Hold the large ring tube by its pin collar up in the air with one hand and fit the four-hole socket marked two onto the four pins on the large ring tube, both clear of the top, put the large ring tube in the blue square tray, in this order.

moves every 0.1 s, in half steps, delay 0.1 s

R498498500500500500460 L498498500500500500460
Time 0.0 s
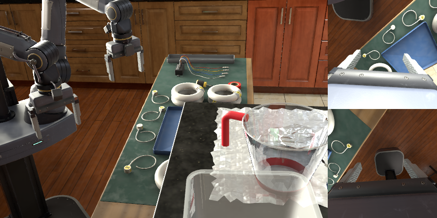C529 R415643485500600500418500443110e342563504 L460635559500600500582500557110e399556604

R503500505500492500460 L507498492498492498460
R515500511498482500460 L523500481496478499460
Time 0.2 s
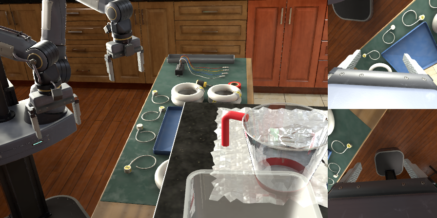C529 R415643485500600500419500442110e342563504 L460635558500600500581500558110e399556604

R526502519496466501500 L542504467491462498500
R536504527496454501460 L555510458489448498460
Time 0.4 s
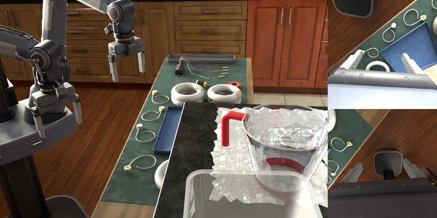C529 R418644487500600499426499433091e344564504 L465635555501600497573502568089e403556601

R539508531496448501460 L558514455487440499467
R537510529496448501463 L558516455485438499500
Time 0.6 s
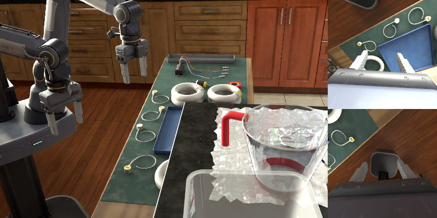C529 R422645490499600497439497421063e348566505 L471637550502600493557504582060e408556597

R536514527494446501500 L556518457485436499500
R534514526494446501500 L553520460484438501500
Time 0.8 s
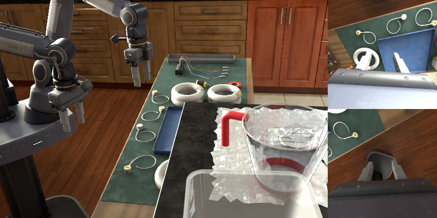C529 R426646493499600495456495411040e351568505 L477639546504599489537509592056e413557594

R534516526496446503500 L549524463484440503500
R532516524496446503500 L547524463484440503500
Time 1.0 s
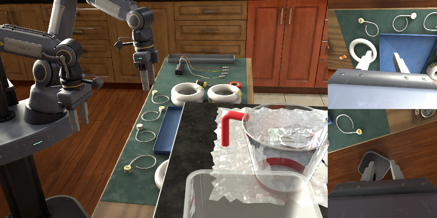C529 R430648495499600494474494404040e354571506 L483642542505599484516514598056e417558591

R532520524495446503500 L547526463483438506500
R530520524495448503500 L546528464481440506500
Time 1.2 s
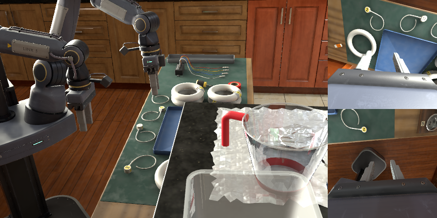C529 R434650498499600492493492401040e357573506 L488645538507598480494520598056e421559588

R530522524495446505500 L546532466481438508500
R529524522495446505500 L546532466482440510500
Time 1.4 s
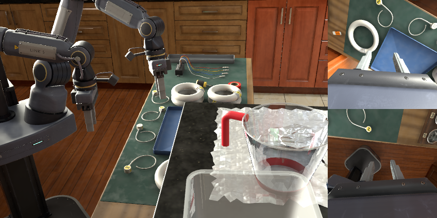C529 R437652500499599490512490401040e361576507 L493648534509597476472526592056e425561585

R529526521497446505500 L542532467482440510500
R527526521497448505500 L542534469480442512500
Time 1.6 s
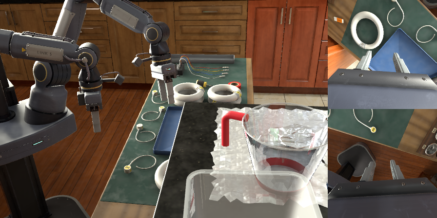C529 R440655502499599488531489406040e364579507 L498652531511595472452530583056e429563582

R527528521495448507500 L540536467478442513500
R527530521495446507500 L542538469479442515500
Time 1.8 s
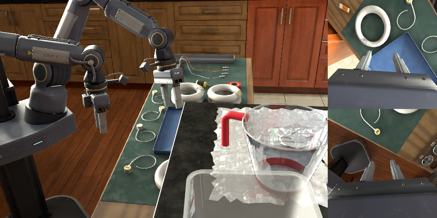C529 R443658504499599487549489413040e367583508 L502656527512594467435533568056e433565579

R525532519495446507500 L539538469479442517500
R524534517495448507500 L539540469479442517500
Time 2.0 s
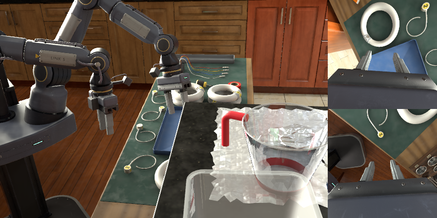C529 R446662506499599485565489425040e370586509 L507660524514592463420532550056e437568576

R522536518495448507500 L537542470479444519500
R524540517495446507500 L537546470477444519500
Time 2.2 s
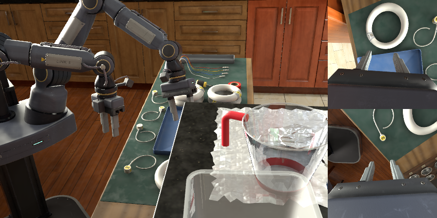C529 R449665508499599483578490438040e373590511 L511665521516590459410530531056e440571573

R522542516496446509500 L536550468476444521500
R521546514496448509500 L534552468476446521500
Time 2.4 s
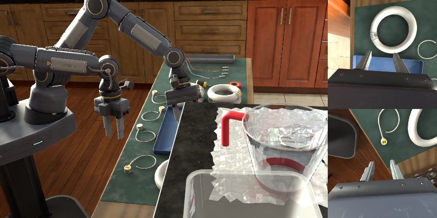C529 R452670510499598482589493455040e376594512 L515670518517588455403524509056e444575571

R519552512496448509500 L534556468476448523500
R519558512496448509500 L532560469476448523500
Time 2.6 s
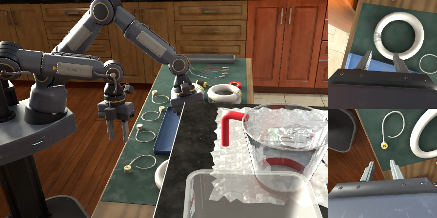C529 R454675511499598480596495473040e379599513 L519676514519585451402515489056e449580568

R514562507496456509500 L526564470480456521500
R511564504497468507500 L523566473485470515500
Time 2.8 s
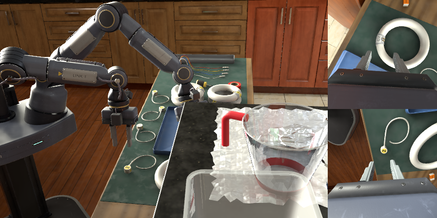C529 R456682512499598479599499489040e381605514 L522683511520583448404506472056e453586566

R506560501498482502500 L517556476491484508500
R502550500 L510546481
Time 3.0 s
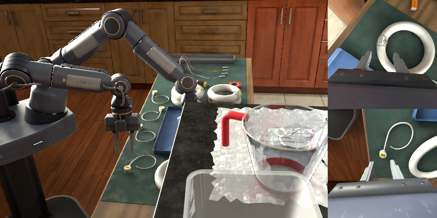C529 R457689512499598478600500497040e383609515 L525690509520582447406501465056e456592564

R500530498 L502526491
L498512498
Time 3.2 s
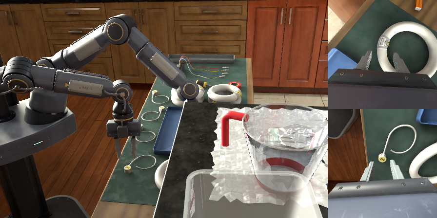C529 R457693512499598478600500497040e383611515 L525693507521582447406501465056e458594563

hold
hold
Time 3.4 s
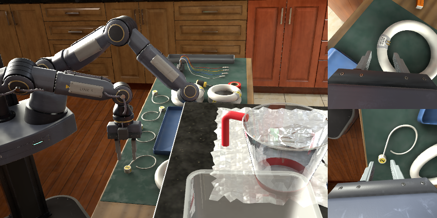C529 R457693512499598478600500497040e383611515 L525694507521582447406501465056e458595563

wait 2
R496498501
R494496501 L496494499
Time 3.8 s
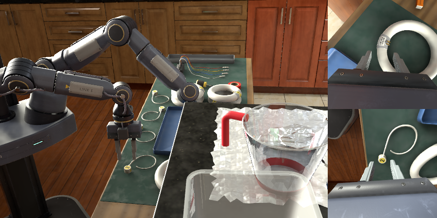C529 R457693512499598478600500497040e383611515 L525694507521582447406501465056e458595563

hold
L496494501
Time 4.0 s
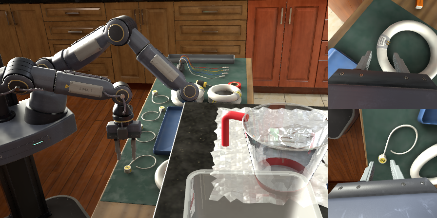C529 R457693512499598478600500497040e383611515 L525693507521582447406501465056e458594563

hold
hold
R498508498500504500497 L499508496500498500494
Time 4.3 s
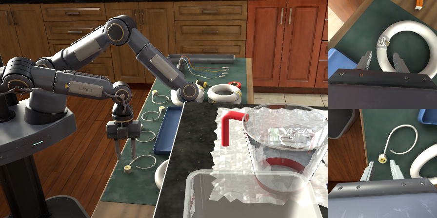C529 R457693512499598478600500497040e383611515 L525693507521582447406501465056e458594563

R497520495500508500500 L502516491
R498530492500510500500 L505524487
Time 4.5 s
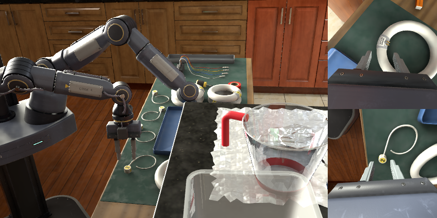C529 R457694512499598478600500495040e384612515 L525694507521582447407501464056e458596563

R498530492500508500500 L507526484
R496528493 L505524485
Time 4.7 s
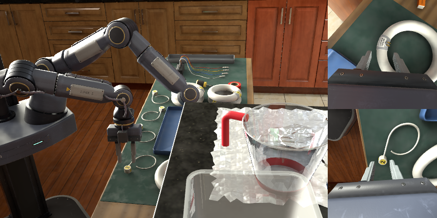C529 R457697511498598478600500492037e385615515 L526697505521582447407501464050e459598561

R495524495 L503518487
R495516497 L502512489
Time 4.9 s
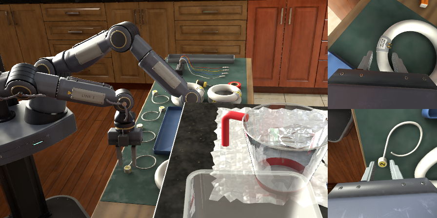C529 R457700510498598478600500491037e385617514 L527700504521582447407501464050e460601560

R497510496 L501508494
R498506498
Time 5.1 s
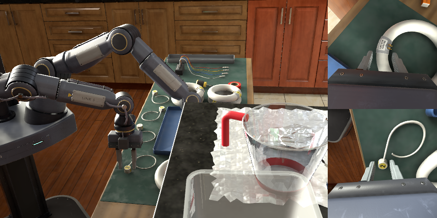C529 R457702510498598478600500491037e385617514 L527701503521582447407501464050e461602559

hold
hold
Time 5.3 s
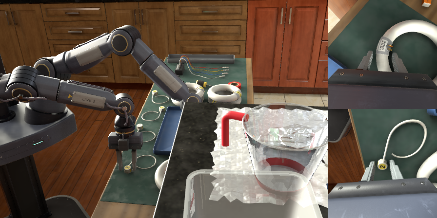C529 R457703509498598478600500491037e385618514 L527702503521582447407501464050e461602559

hold
R498496500500502500463 L496498501500498500460
L496498499500498500460
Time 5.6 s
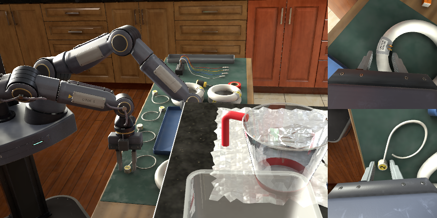C529 R457703510498597478600500491037e385618514 L527702503521582447407501464050e461602559

L498498498500500500460
L498498500
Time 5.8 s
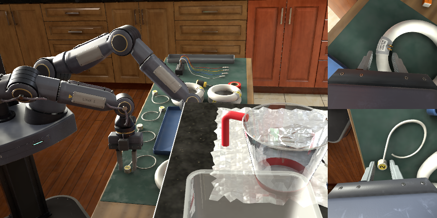C529 R457702510497598478599500490032e385618514 L527702502522582447407501463050e460602559

hold
L498496500500500500463
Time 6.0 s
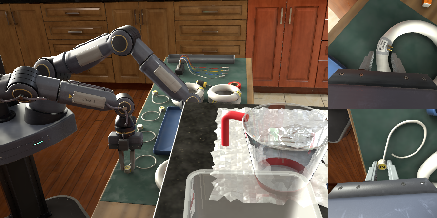C529 R457702510497598478599501490024e385618514 L527702502521582447407501464034e461602559

R496496501
R496482501 L496488501
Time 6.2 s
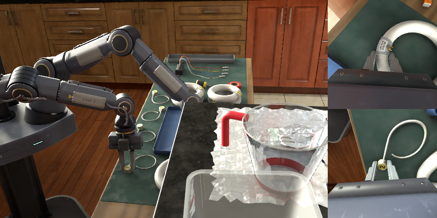C529 R457702510497597478599501490024e385618514 L527702502521582447407501464033e461602559

R496460501 L495476503
R496432501 L489460508498500498500
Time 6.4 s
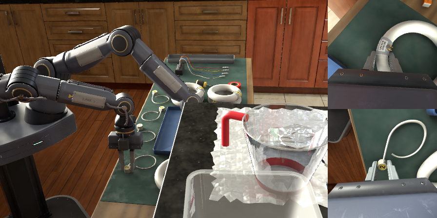C529 R457700510497597478599500490024e385616514 L527701502521582447407501464033e460601559

R498410502500502498500 L482452514498498498500
R499398504503512493500 L476448521496494501500
